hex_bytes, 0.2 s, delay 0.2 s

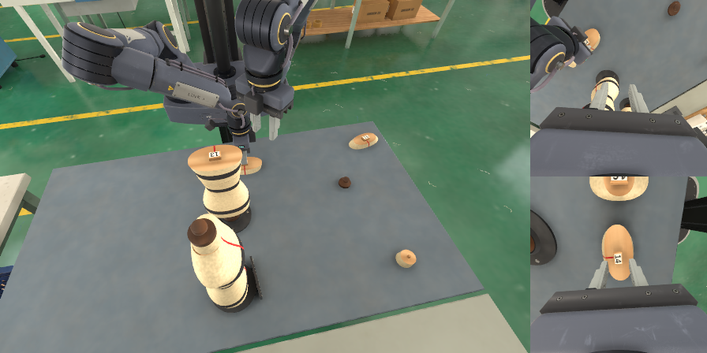R -84 632 541, 0 100 0, -12 0 99, 37. L -7 392 414, -1 100 -1, 81 0 -59, 37. Base. Camera 691, -1 81 58, 100 2 0

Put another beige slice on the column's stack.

800800800800800800A9C98A92A8EF806803526A9D800800800
